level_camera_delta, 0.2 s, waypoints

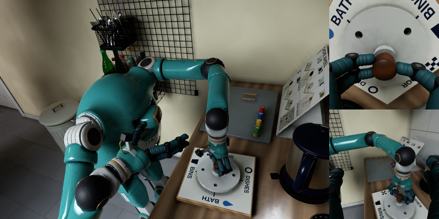R -73 424 468, 62 7 78, 78 -4 -62, 126, tips 0 -75 146, 12 74 147, -12 74 147. L 93 701 552, 0 100 0, -31 0 95, 27, tips 0 24 129, 12 -20 130, -12 -20 131. Base. Camera 777, -9 59 80, 99 15 0

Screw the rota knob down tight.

R500500500 L499500501501492500503t500502500i500498500m500498500 B500500500
